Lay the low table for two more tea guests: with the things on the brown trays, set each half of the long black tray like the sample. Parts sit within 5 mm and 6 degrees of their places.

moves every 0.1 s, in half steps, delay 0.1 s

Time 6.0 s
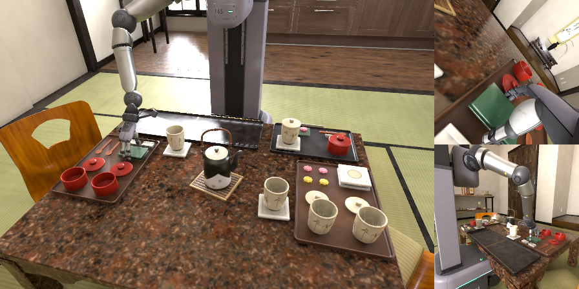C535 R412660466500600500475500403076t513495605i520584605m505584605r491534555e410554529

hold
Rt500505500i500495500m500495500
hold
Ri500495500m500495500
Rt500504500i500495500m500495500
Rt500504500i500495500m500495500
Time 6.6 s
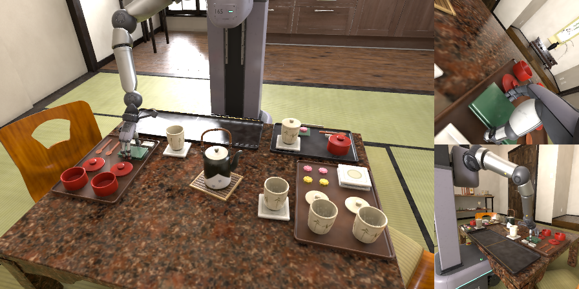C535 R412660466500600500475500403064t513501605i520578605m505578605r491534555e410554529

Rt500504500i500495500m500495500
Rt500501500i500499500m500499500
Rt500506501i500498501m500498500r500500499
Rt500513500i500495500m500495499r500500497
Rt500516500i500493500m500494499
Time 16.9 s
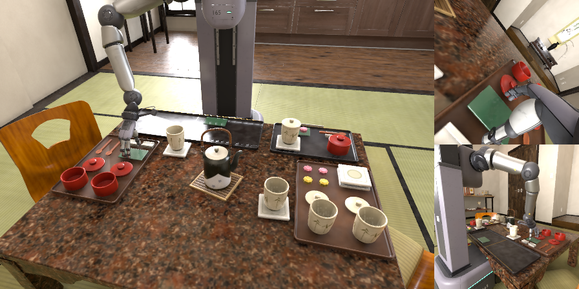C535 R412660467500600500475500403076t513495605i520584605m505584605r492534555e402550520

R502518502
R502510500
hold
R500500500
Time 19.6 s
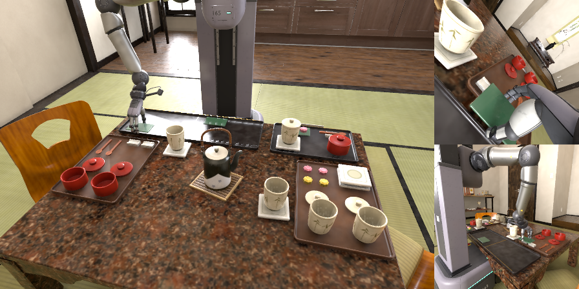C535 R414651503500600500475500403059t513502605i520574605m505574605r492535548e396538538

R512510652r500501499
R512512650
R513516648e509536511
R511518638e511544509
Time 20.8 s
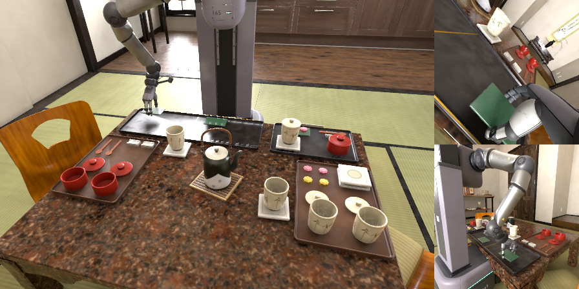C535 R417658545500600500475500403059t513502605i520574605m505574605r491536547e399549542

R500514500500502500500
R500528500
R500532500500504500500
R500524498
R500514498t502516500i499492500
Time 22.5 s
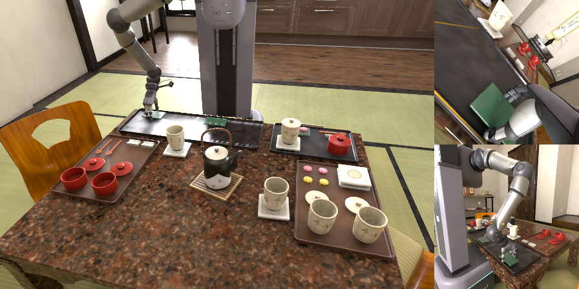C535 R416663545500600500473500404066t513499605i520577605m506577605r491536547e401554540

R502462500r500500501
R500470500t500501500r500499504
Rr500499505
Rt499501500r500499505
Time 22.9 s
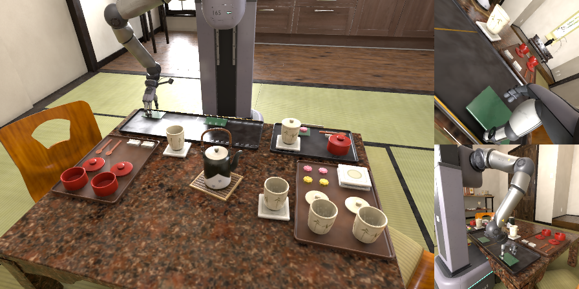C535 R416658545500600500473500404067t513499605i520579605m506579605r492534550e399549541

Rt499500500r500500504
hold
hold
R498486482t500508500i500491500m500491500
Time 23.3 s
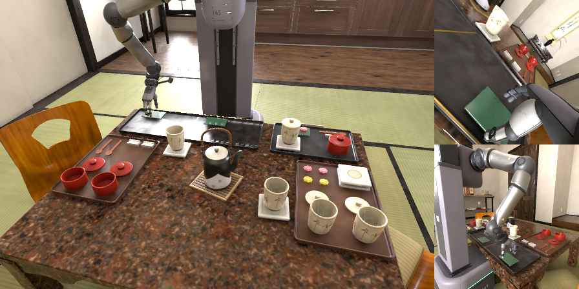C535 R416658545500600500473500404067t513500605i520579605m506579605r492534555e399549541

R494472459t500512500i500487500m500488500
R487464422t500511500i500488500m500488500
R484462394500498500500t500504500i500495500m500495500
R480464372t500503500i500497500m500496500
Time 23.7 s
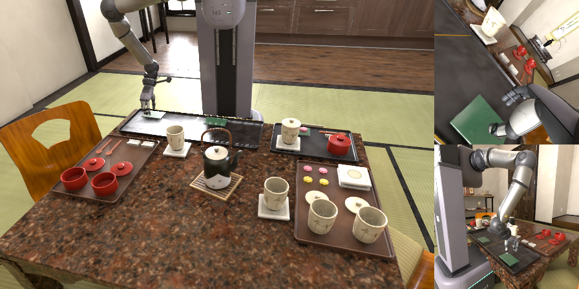C535 R415654536500600500473500404043t513511605i520566605m505566605r492534555e396542542

R477466361t500503500m500498500
R475478355t500499500i500499500m500499500
R475492353500498500500t500504500i500497500m500497500
R477506353t500502500i500499500m500499500
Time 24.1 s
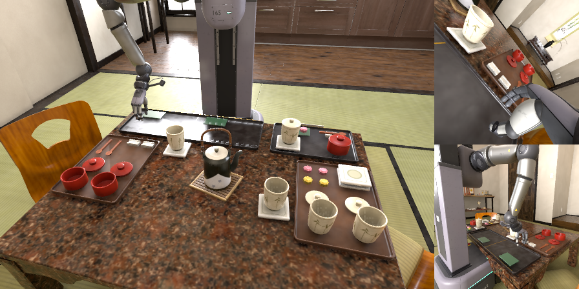C535 R411650513500600500474500403040t513512605i520564605m505564605r492534555e395535542

R479514355t500506500i500498500m500498500
R480520372t500501500i500501500m500501500e507536463
R483524396e509538465
R490522431e509530471
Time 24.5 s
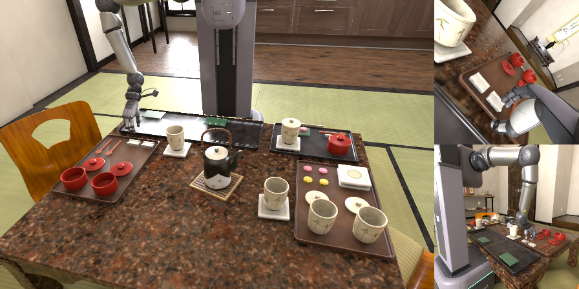C535 R408653492500600501475501403036t513515605i520564605m505564605r492534555e396539536

R496518459t500499500
R498510480
hold
hold
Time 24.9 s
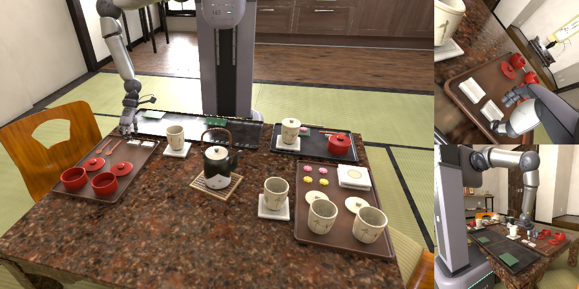C535 R407655487500600501475501403037t513515605i520564605m505564605r492534555e397542533

hold
R500512496
R499526494
R499536492
R497536492
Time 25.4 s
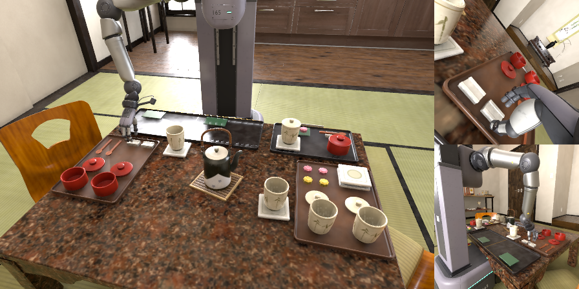C535 R407659486500600500475500403037t513515605i520564605m505564605r492534555e398545531

R499528492
R499520494
hold
hold
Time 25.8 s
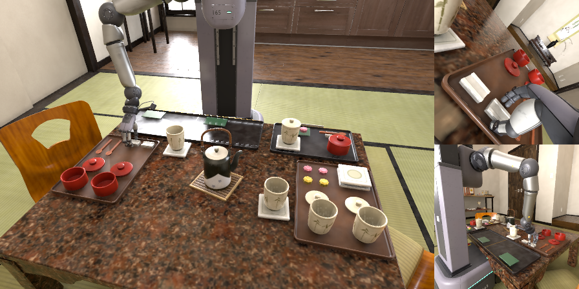C535 R406663485500600500475500403037t513515605i520564605m505564605r492534555e399548529

hold
hold
Rt500505500i500496500m500496500
Rt500506500i500495500m500495500
Ri500495500m500495500
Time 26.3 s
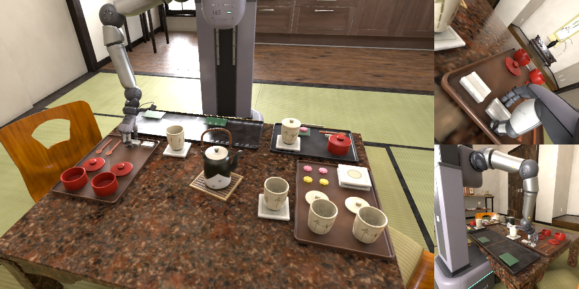C535 R406663485500600500475500403031t513518605i520561605m505561605r492534555e399549529

Rt500505500i500495500m500495500
Rt500505500i500495500m500495500
Rt500500499i500497500m499500500
Rt500505498i500499499m500499499
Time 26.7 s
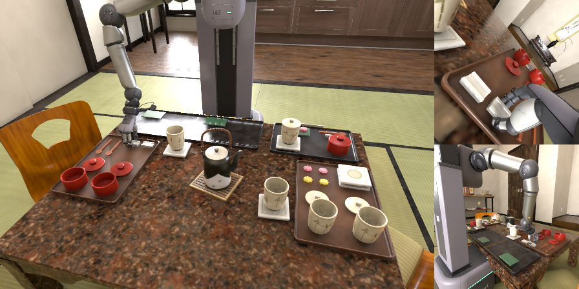C535 R406663485500600500475500403025t513520605i520558606m505558606r492534555e399549529

Rt501510498i499497499m500497499r500500498
R500496500t501513497i499496499m500495498
R502480500i499495499r500500498
R505460507i499494499m500494498r500500498
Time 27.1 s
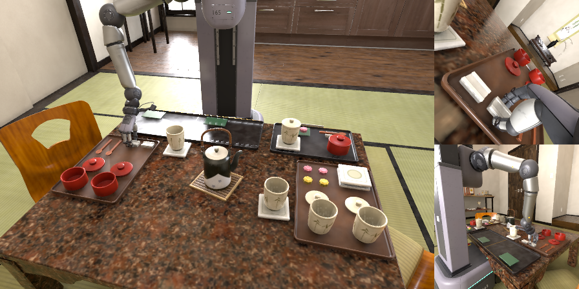C535 R406662485500600500475500403024t513522604i520558605m505558605r492534553e399548529

R519444530r500500498
R537436556r500500498
R557446584
R571458597r500500498
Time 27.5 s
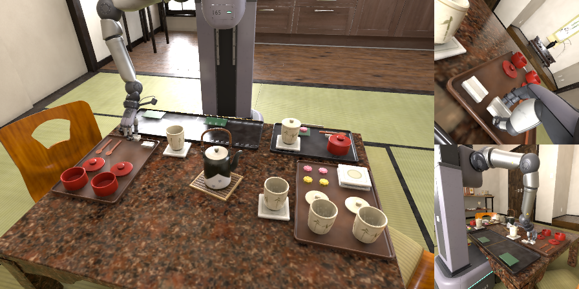C535 R411654492500600500475500403024t513522604i519558606m506558605r492534551e396540535

R583478604
R591492605
R593502603r500501498
R597508601
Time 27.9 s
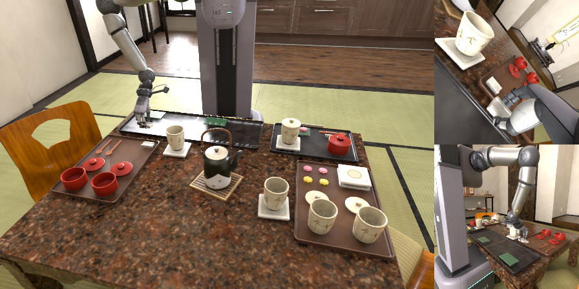C535 R422651507500600500475500403024t513522604i519558606m506558605r492534550e396541537

R597510601e518560498
R597514599
R593516599i500494498r500501499
R590518593
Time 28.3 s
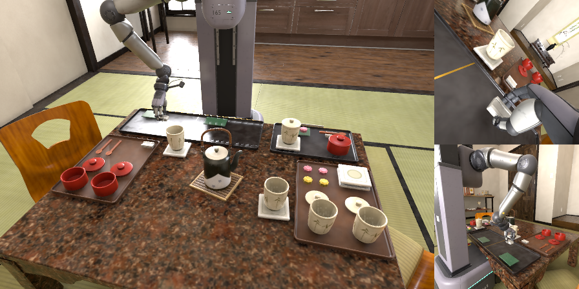C535 R439654525500600500475500403024t513522604i520558605m506558605r492535548e400551536

R575518577
R557518559
R537516536
R520512520
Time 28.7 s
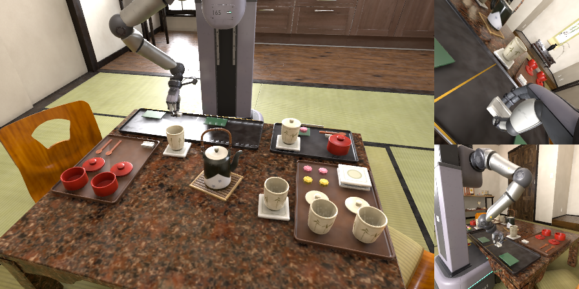C535 R449657536500600500475500403024t513522604i520558605m506558605r492536547e405562536

R509508509
hold
hold
hold
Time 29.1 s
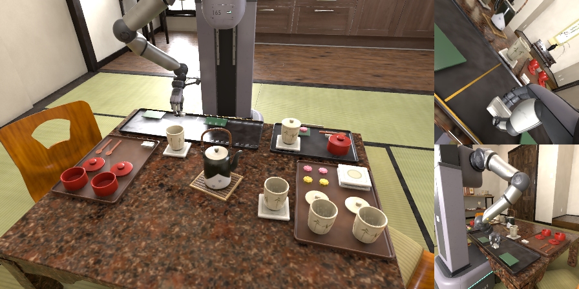C535 R450658537500600500475500403024t513522604i520558605m506558605r492536547e406563536

R502514500
R502528500
R502534500
R502528500
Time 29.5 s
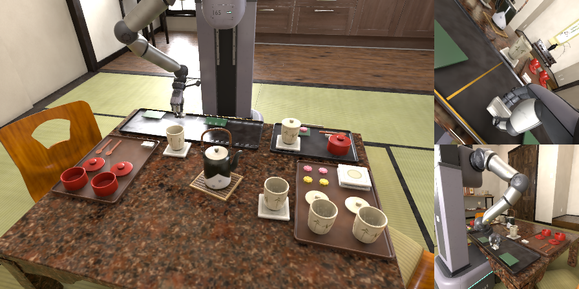C535 R450661537500600500475500403024t513522604i520558605m506558605r492536547e408565536

hold
hold
hold
hold
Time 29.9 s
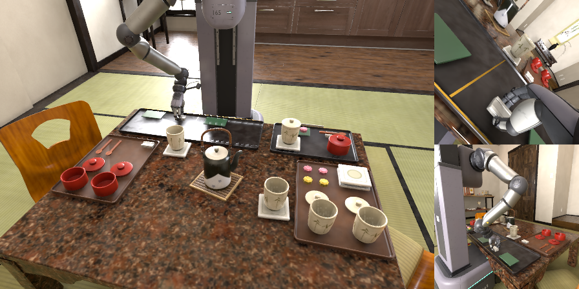C535 R450663537500600500475500403024t513522604i520558605m506558605r492536547e409567536

Rt500508498i499496499m499495498
Rt500503500i500499500m500498500
Rt500499500i500501500m500501500
Rt500498500i500502500m500503500
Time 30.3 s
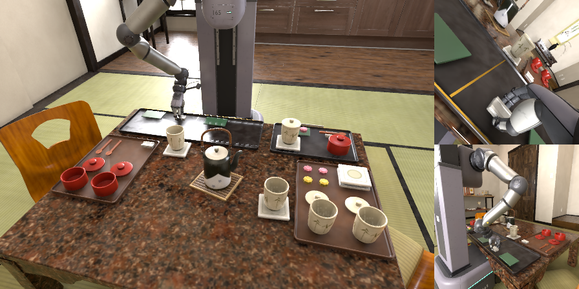C535 R450663537500600500475500403026t513520605i520558605m505558605r492536547e409567536

Rt500497500i500504500m500504500
Rt500496500i500504500m500504500
Rm500503500r500499502
Rt500497500i500502500m500502500r500499504
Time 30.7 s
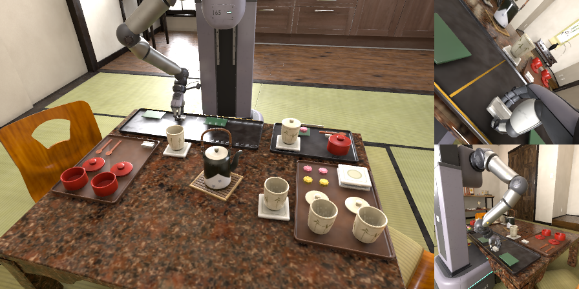C535 R450663537500600500475500403034t513516604i520563605m505563605r492536548e409567536

Rr500499504
Rm500501500r500499505
R500496498r500499504
R500480498r500499503e489486509
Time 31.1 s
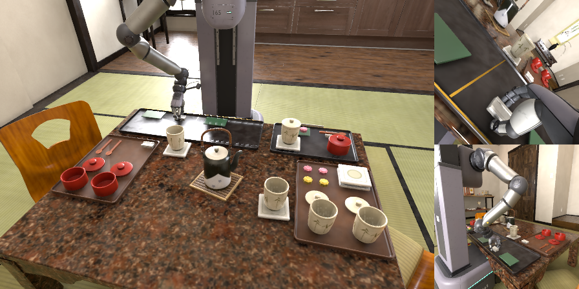C535 R450663537500600500475500403036t512515604i520563605m505564605r492534553e409567536

R498460496r500500502
R488450477r500500501
R475448449
R457452418
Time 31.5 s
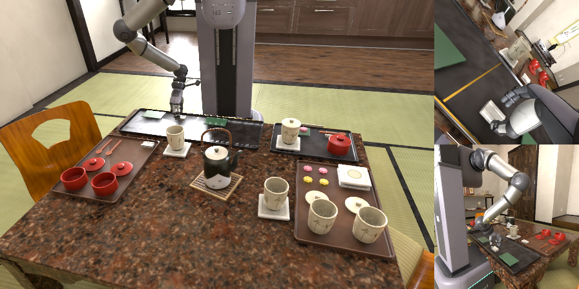C535 R449657534500600501475501403037t512515604i520563605m506564605r492534555e405561536

R446458393
R439462378
R436468372
R434482369
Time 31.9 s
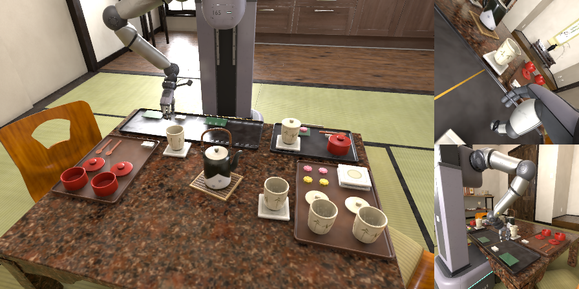C535 R438650514500600501475501403037t512515604i520563605m505564605r492534555e399548535

R434496369e488464495
R432510369
R433516373
R442520388
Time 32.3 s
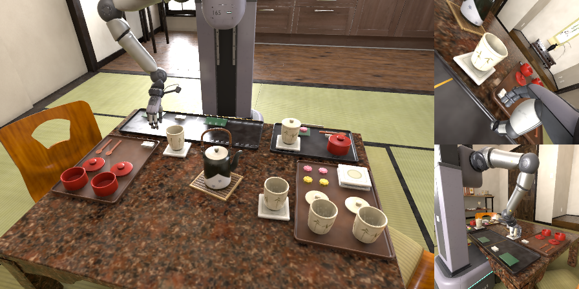C535 R429651496500600501475501403037t512515604i520563605m505564605r492534555e397544533

R454522409
R469520439
R483516464
R494510483
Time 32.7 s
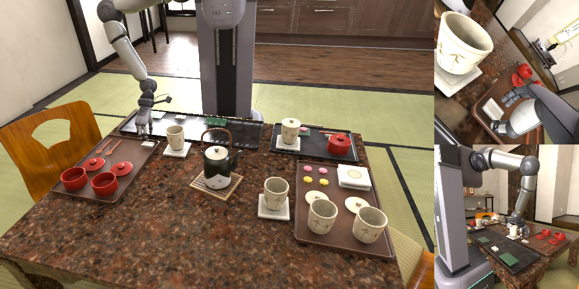C535 R423655483500600501475501403037t512515604i520564605m505564605r492534555e398546528

R499506494
hold
hold
hold
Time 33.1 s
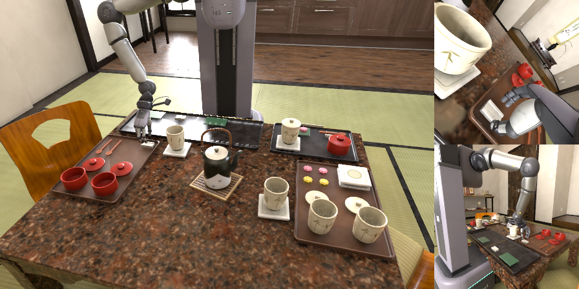C535 R423656483500600500475500403037t512515604i520564605m505564605r492534555e399546528

R500512496i500501500
R501524494
R501534492
R499536492
R499528492
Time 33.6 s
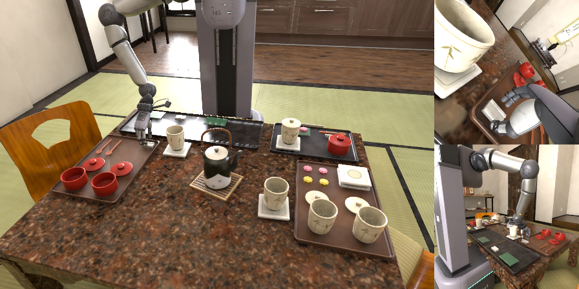C535 R423659482500600500475500403037t512515604i520564605m505564605r492534555e401550525

R499520494
hold
hold
hold
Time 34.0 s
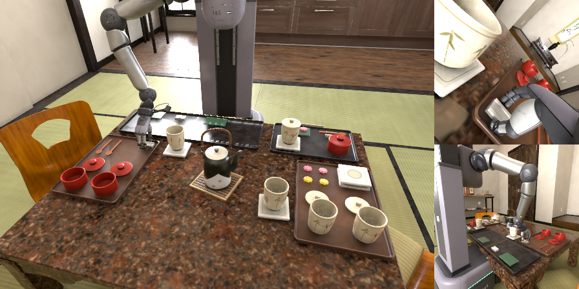C535 R422663481500600500475500403037t512515604i520564605m505564605r492534555e402552524

hold
Rt500504500i500496500m500496500
Rt500505500m500495500
Rt500505500i500495500m500495500
Rt500505500i500496500m500495500
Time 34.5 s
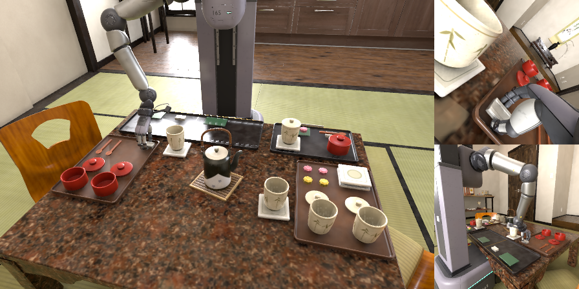C535 R422663481500600500475500403030t513518605i520561605m505560605r492534555e402552524

Rt500504500i500496500m500495500
Rt500499500i500496500m500499500
Rt500503499i499500500m500499499
Rt501508498i499499499m500497498r500500499
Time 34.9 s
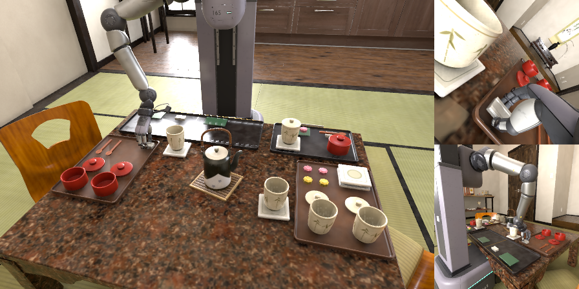C535 R422663481500600500475500403026t512519605i520557605m506558606r492534555e402552524

Rt501513497i499497499m500495498r500500497
Ri500495499
R502496500
R506478503r500500498
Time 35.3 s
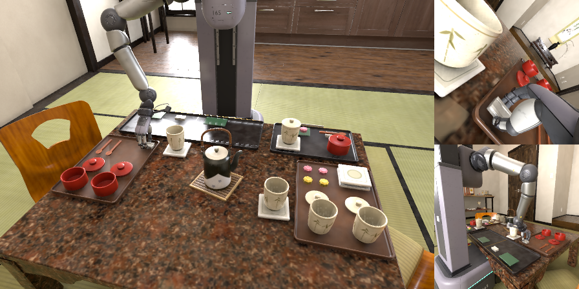C535 R422663481500600500475500403024t513521604i520558605m506558605r492534552e402552524

R513458509m499494499r500500498
R538442528r500500498
R566438548e485474533
R594444565r500500498
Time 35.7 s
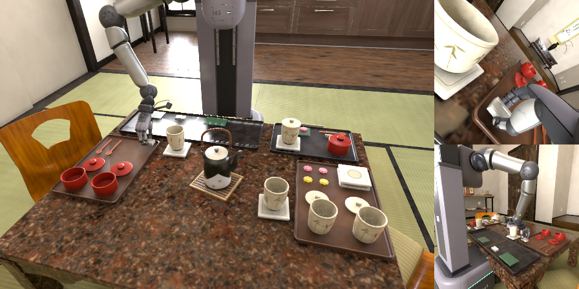C535 R426657483500600500475500403024t513521604i520558605m505557605r492534550e399547527

R612454573
R624466572
R630478568r500501499
R635490563e538574475
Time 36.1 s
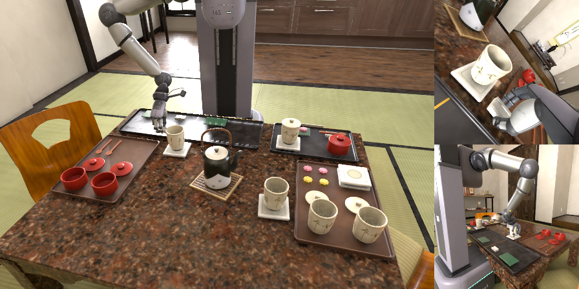C535 R446650496500600500475500403024t513521604i520558605m505557606r492534549e401551527

R640500555e553590473
R642504547r500501499e567600470
R645506539e581602471
R647506536e593602472
